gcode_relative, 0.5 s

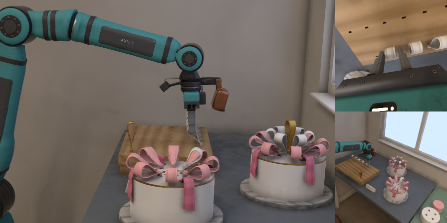R 673 -274 122, 6 -2 -100, 34 94 0, 33. Base. Camera 38 -1865 521, 32 93 -20, 95 -32 3

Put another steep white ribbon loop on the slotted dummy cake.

G91 G1 X0.4 Y0.6 Z-1.7
